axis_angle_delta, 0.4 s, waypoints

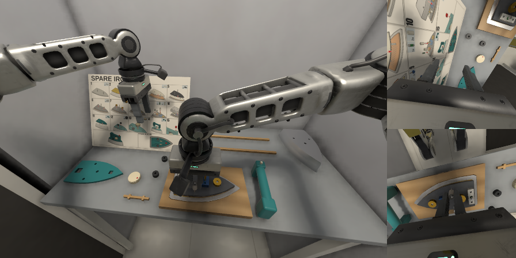R 314 20 77, 0 0 -100, 0 100 0, 13. L 501 217 172, 0 0 -100, -100 0 0, 58. Base. Camera 126 8 411, 79 7 -61, 9 -100 0

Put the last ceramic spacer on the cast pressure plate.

right position: 0.0 0.0 -1.7; rotation: 0.95 -0.12 -0.28 0.1; gripper: 0.9
left position: 0.0 0.0 -0.1; rotation: 0.61 0.13 -0.78 0.5
base: -0.1 0.0 0.0
